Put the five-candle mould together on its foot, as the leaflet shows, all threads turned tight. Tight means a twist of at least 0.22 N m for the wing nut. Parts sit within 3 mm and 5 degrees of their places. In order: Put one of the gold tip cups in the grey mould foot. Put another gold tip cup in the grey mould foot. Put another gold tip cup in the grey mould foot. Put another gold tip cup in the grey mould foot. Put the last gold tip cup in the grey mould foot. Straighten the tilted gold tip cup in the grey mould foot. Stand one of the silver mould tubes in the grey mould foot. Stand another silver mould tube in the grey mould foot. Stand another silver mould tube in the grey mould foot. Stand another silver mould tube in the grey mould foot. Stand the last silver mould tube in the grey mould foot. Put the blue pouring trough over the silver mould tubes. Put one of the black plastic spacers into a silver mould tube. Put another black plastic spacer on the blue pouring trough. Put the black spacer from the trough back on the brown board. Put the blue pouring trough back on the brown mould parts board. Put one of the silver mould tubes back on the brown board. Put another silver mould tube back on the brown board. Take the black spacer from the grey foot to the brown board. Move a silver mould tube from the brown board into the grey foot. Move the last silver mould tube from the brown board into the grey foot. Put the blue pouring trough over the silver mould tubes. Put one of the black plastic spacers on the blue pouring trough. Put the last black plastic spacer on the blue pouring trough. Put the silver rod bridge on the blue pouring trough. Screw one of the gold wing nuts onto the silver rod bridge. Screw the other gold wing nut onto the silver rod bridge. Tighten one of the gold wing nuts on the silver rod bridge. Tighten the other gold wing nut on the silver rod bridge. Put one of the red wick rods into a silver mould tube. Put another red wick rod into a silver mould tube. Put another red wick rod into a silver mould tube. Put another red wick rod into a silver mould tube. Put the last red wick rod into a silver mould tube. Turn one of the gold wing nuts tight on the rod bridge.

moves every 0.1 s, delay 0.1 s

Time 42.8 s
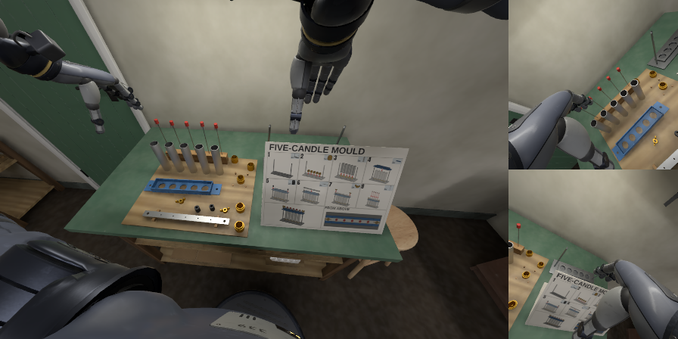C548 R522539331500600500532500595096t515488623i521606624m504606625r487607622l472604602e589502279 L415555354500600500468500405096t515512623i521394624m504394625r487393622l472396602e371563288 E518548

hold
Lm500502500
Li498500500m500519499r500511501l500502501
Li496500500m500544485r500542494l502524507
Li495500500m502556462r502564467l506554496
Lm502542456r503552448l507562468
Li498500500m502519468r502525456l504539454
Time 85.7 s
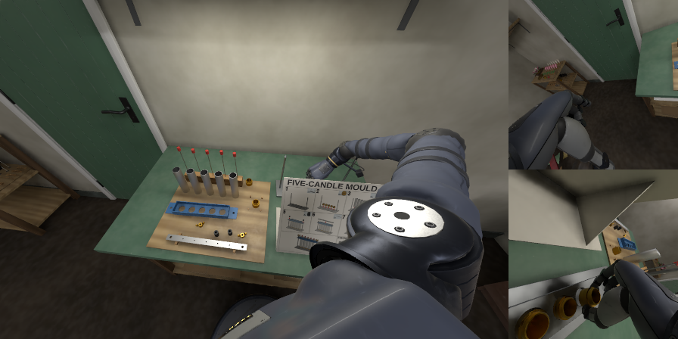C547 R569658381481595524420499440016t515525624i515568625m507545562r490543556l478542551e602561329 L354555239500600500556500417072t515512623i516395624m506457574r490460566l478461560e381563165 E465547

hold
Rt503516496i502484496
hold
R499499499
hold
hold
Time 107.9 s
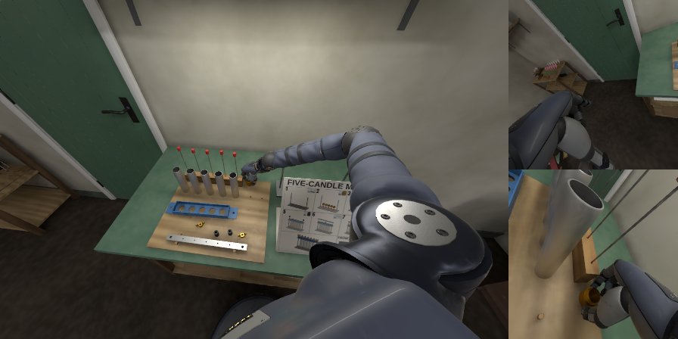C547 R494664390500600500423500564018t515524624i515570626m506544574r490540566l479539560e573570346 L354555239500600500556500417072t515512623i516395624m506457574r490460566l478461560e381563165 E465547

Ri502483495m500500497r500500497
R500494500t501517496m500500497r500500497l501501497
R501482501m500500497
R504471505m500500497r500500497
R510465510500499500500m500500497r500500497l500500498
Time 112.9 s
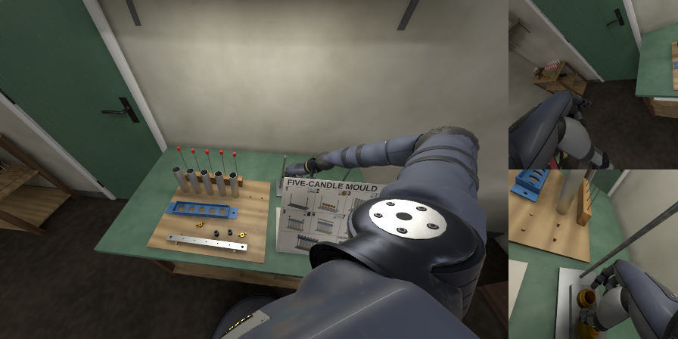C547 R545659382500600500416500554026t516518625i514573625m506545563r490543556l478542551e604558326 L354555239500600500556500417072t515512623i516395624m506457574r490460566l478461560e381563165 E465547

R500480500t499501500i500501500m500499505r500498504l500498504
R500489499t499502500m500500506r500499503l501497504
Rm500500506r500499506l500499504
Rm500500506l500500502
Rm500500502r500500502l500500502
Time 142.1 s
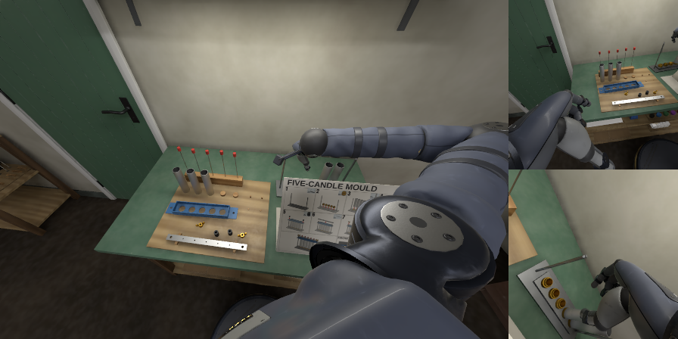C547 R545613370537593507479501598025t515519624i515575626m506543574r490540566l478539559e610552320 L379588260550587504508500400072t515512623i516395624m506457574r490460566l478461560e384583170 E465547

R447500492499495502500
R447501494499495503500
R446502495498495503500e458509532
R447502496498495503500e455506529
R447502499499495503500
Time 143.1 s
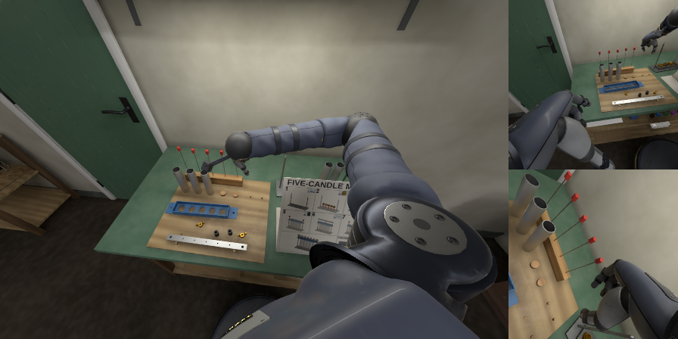C547 R488615367526596509461502592025t515519624i515575626m506543574r490540566l478539559e565563350 L379588260550587504508500400072t515512623i516395624m506457574r490460566l478461560e384583170 E465547

R448509508500495503500e457506505
R449510510500495503500e459504503
R451512511500495503500e461506500
R454515513499495503500e464508498
R462517512500496503500
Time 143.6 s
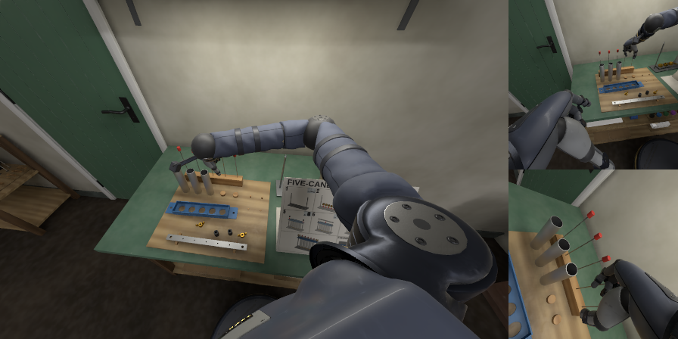C547 R460621372521597510453501588025t515519624i515575626m506543574r490540566l478539559e542567353 L379588260550587504508500400072t515512623i516395624m506457574r490460566l478461560e384583170 E465547

R474518509
R487519505
R496522503500500501500
R500519501
R501510500
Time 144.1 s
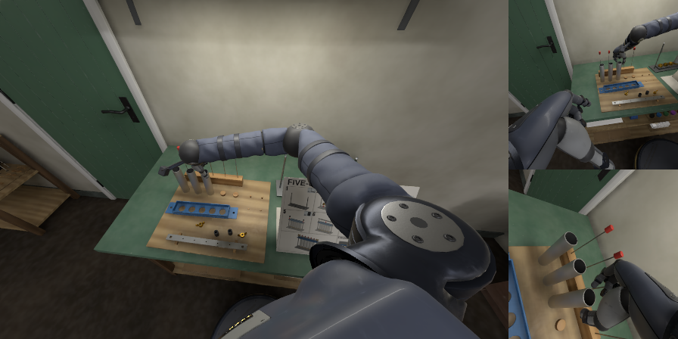C547 R447631376519598510450501587025t515519624i515575626m506543574r490540566l478539559e532572351 L379587260550587504508500400072t515512623i516395624m506457574r490460566l478461560e384583170 E465547

hold
hold
hold
Rt500505500i500494500
hold
R500500500t500505500i500494500
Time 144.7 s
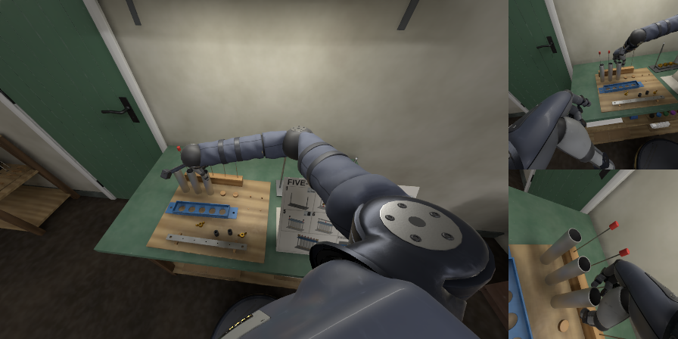C547 R447633376518598510450500587024t515519624i515574626m506543574r490540566l478539559e532573350 L379587260550587504508500400072t515512623i516395624m506457574r490460566l478461560e384583170 E465547

Rt500504500i500494500
Rt500504500i500499500
Rt500507499i501492498m500500499r500500499
Rt501515496i502484495m500500497r500500497l501500498
Rt502521494i504477493
R500494500i503479493m500500497r500500497l501500497
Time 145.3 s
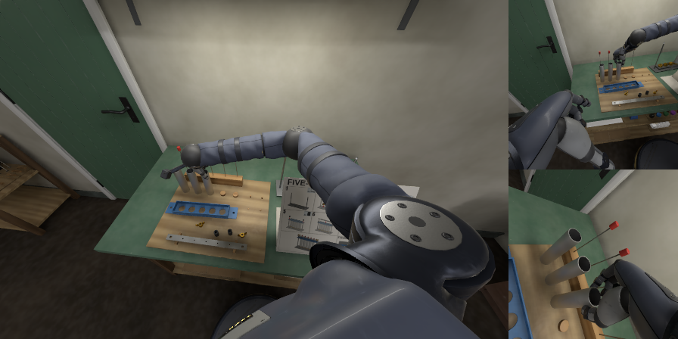C547 R447633376518598510450500587016t515524625i515568625m506543573r490540565l479539559e532573350 L379587260550587504508500400072t515512623i516395624m506457574r490460566l478461560e384583170 E465547

R500484500t502521494i503478493m500500497r500500497
R504478499m500500497l501500497
R511478497m500500497r500500497e511488504
R523482494e523488505
R537485492m500500497r500501497l500500498
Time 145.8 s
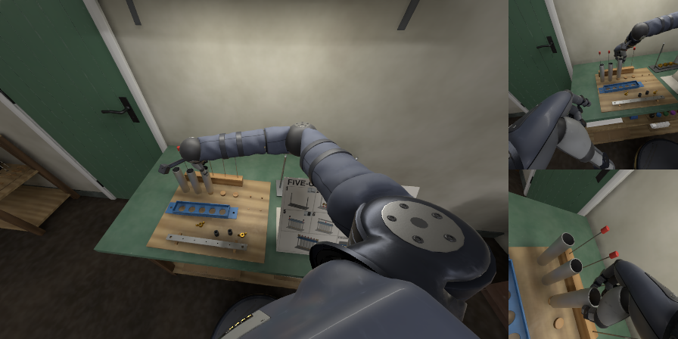C547 R449626375518598510450500587015t515525624i515567625m506543568r490540561l479539555e534570351 L380588260550587504508500400072t515512623i516395624m506457574r490460566l478461560e385583170 E465547

R548488490500503500500
R552489490500510500500m500500497r500501498l500501498
R553491491499516500500
R553492492499518499500m500501498r499501498l500501499e535494496
R553492494499518499500e535493494
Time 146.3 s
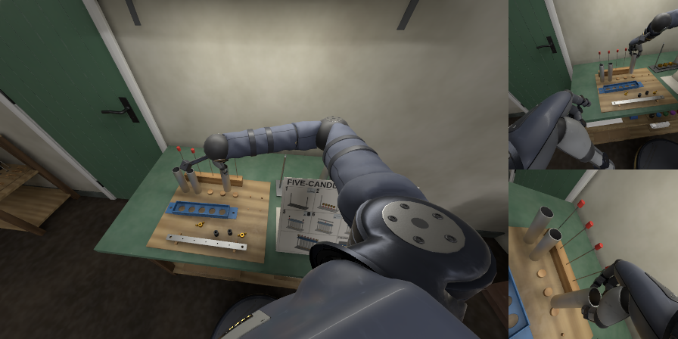C547 R473619370519598508461500592015t515525624i515567625m506543564r490541558l479540552e554567352 L379587260550587504508500400072t515512623i516395624m506457574r490460566l478461560e384583170 E465547

R554491496500519499500e536491493
R555492497500519499500m500501499r500502499l500501499
R555492498499519499500
R554493500499518500500
R554493502500518500500
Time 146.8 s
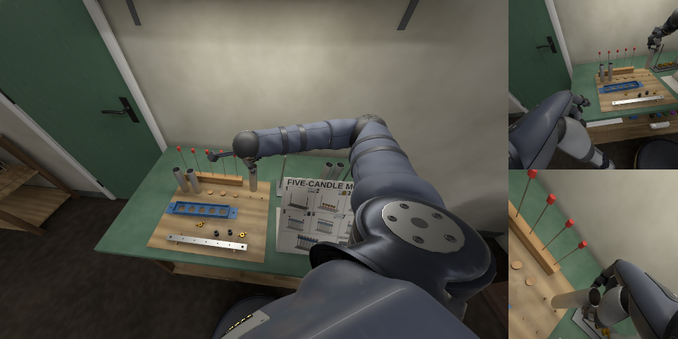C547 R502615367521598501494500600016t515525624i515567625m506545563r490543556l478541551e574563347 L379588260550587504508500400072t515512623i516395624m506457574r490460566l478461560e384583170 E465547

R555494504500519499500
R555495506500519499500
R554496508499518500500
R554497509499518500500
R553499512500518499500
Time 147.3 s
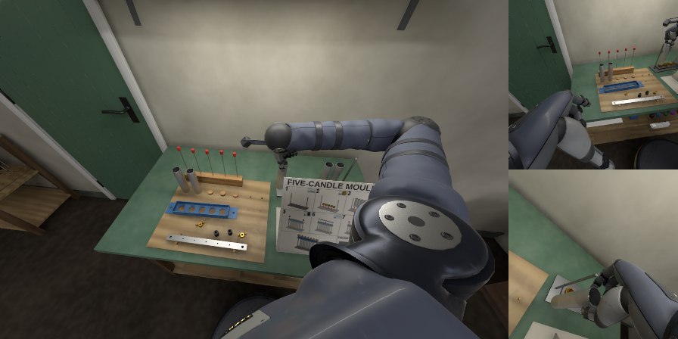C547 R531612369519598494527500596016t515525624i515567625m506545563r490543556l478541551e595558335 L379588260550587504508500400072t515512623i516395624m506457574r490460566l478461560e384583170 E465547

R552502514500518499500
R551505516500518499500
R550509519500518500500
R543513518500516500500
R531516514500513500500
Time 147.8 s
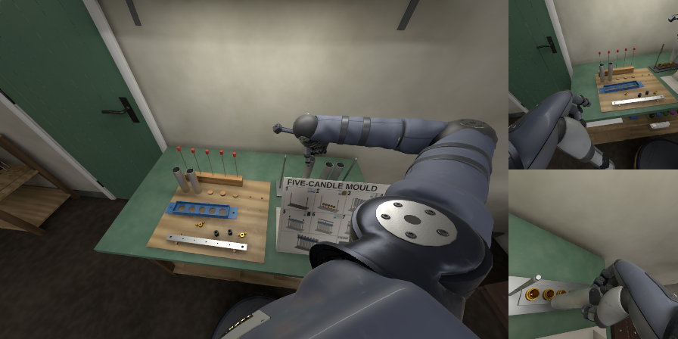C547 R559614377517598487558501582016t515525624i515567625m506545563r490543556l478541551e607553324 L379588260550587504508500400072t515512623i516395624m506457574r490460566l478461560e384583170 E465547

R518518509500509499500
R508519504
R502515502
R500507500501500500500
hold
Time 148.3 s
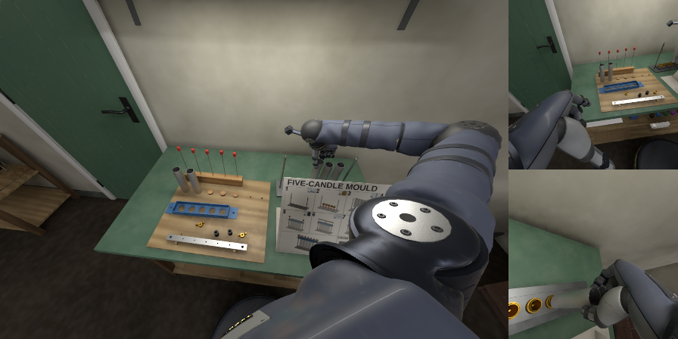C547 R568623381515598485569501573016t515525624i515567625m506545563r490543556l478541551e607553324 L379588260550587504508500400072t515512623i516395624m506457574r490460566l478461560e384583169 E465547

hold
R500500500
R500501500
R500502500
R499503499
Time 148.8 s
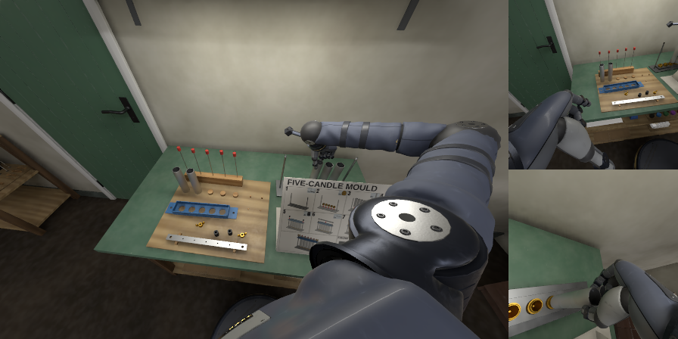C547 R568624381515598485569500573016t515525624i515567625m506545563r490543556l478541551e607554324 L379588260550587504508500400072t515512623i516395624m506457574r490460566l478461560e384583170 E465547

R499504499
R500504500
R500504500
R500504500
R500505500
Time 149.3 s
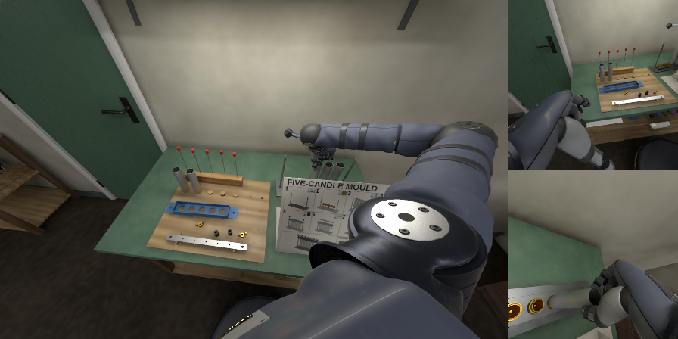C547 R568626381515598485568500573016t515525624i515567625m506545563r490543556l478541551e606554324 L379588260550587504508500400072t515512623i516395624m506457574r490460566l478461560e384583170 E465547

R500504500
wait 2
Rt501511497i502489497
Rt499500500i500499500
Rt500499500i500501500
Rt500497500i500503500
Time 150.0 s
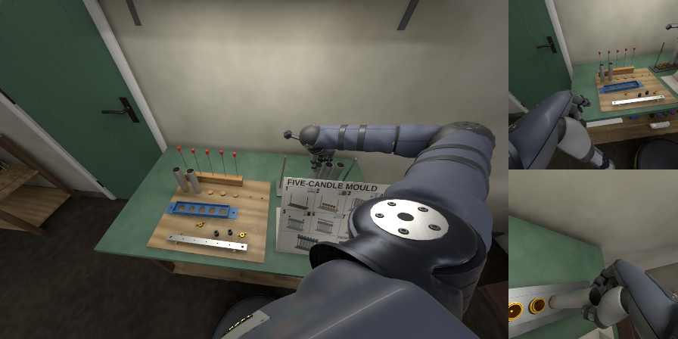C547 R568627381515598486568500573018t515524624i515568625m506545563r490543556l478541551e606554325 L379588260550587504508500400072t515512623i516395624m506457574r490460566l478461560e384583170 E465547

Rt500497500i500503500
Rt500495500i500505500m500499503r500499502l500499501
Rt500497500m500499506r500498505l501497503
Rr500499504l501498505
Rm500500506r500498506
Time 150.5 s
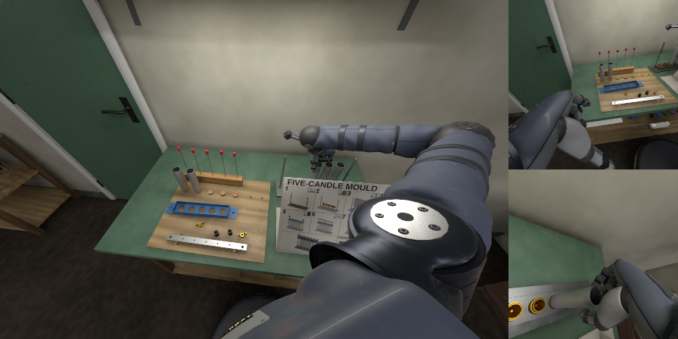C547 R568628381515598485568500573025t515519624i514574625m506544567r490542559l478539553e606554325 L379588260550587504508500400072t515512623i516395624m506457574r490460566l478461560e384583170 E465547

Rm500500506r500499505
R500494500l500501503
R500483500m500500502r500500502
R493474499500497500500m500500501r500500502l500500503
R482469497500492500500
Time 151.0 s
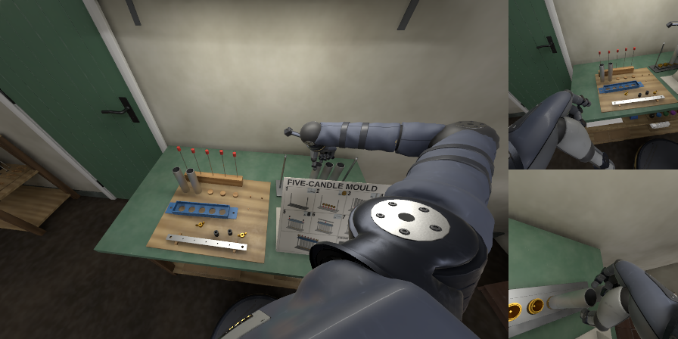C547 R568623381515598486568500573026t515519624i515575625m506544573r490541565l478540558e607554324 L379588260550587504508500400072t515512623i516395624m506457574r490460566l478461560e384583169 E465547

R469469495500487500500
R458472494500484500500m500500501
R451478494500482500500e483504519
R447483493500482500500e479503522
R446487493500482500500
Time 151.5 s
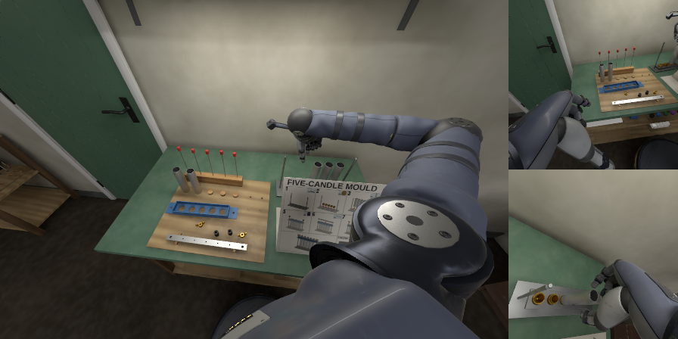C547 R548609378518598490546500589025t515519624i515575625m506544574r490541566l478539559e603554328 L379588260550587504508500400072t515512623i516395624m506457574r490460566l478461560e384583170 E465547

R446492492499482500500
R445496492499482500500
R444498493500482500500
R444501493500482500500
R445503493500483501500
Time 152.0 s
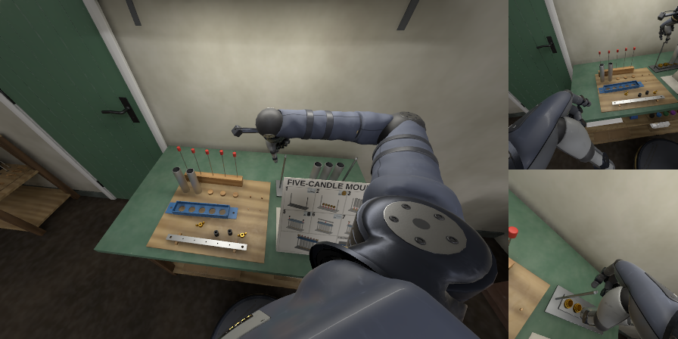C547 R518606375521598497515500599025t515519624i515575625m506544574r490541566l478539559e587558341 L379588260550587504508500400072t515512623i516395624m506457574r490460566l478461560e384583170 E465547

R445505494500483501500e463505517
R445507495500482500500e463505515
R445508496500482500500e462504513
R446510496500482501500
R446511497501482501500
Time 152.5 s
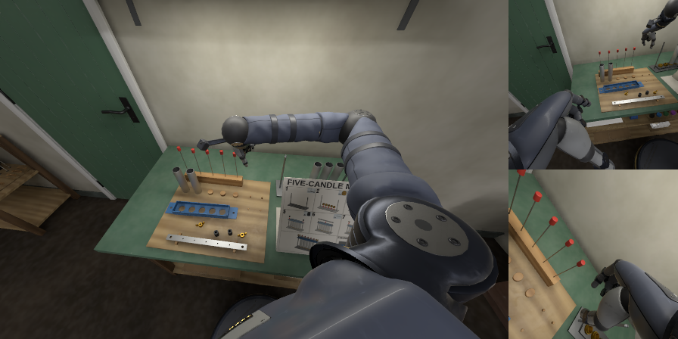C547 R489609373521598503482501598025t515519624i515575625m506544574r490541566l478539559e566561350 L379588260550587504508500400072t515512623i516395624m506457574r490460566l478461560e384583170 E465547

R446513498501482501500
R447514500500482501500
R447514502500482501500
R447515503500482501500e464505500
R448515505500482501500e463505498
